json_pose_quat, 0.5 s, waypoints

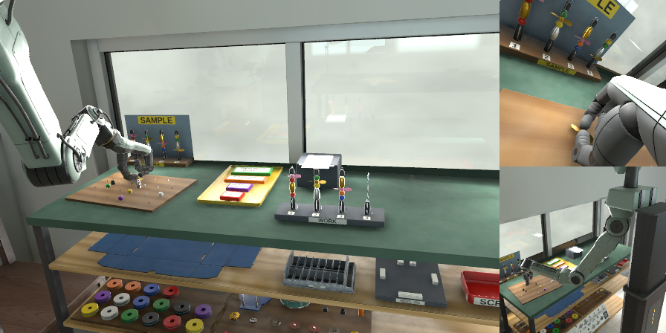R 697 218 10, 5 -2 -100, 88 -47 5, 0, tips 22 44 129, 25 67 131, 8 53 82, -13 48 73. Base. Camera -364 -591 466, 88 35 -32, 35 -94 -6
{"arm": {"position": [0.697, 0.218, 0.010], "rotation": [0.022, 0.857, 0.515, 0.016], "gripper": 0.000, "thumb": [0.022, 0.044, 0.129], "index": [0.025, 0.067, 0.131], "middle": [0.008, 0.053, 0.082], "ring": [-0.013, 0.048, 0.073]}, "base": [0.000, 0.000, 0.000]}

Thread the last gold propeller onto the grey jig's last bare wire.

{"arm": {"position": [0.693, 0.194, 0.062], "rotation": [0.021, 0.852, 0.523, 0.015], "thumb": [0.023, 0.047, 0.128], "index": [0.026, 0.064, 0.130], "middle": [0.008, 0.053, 0.080], "ring": [-0.013, 0.049, 0.072]}}
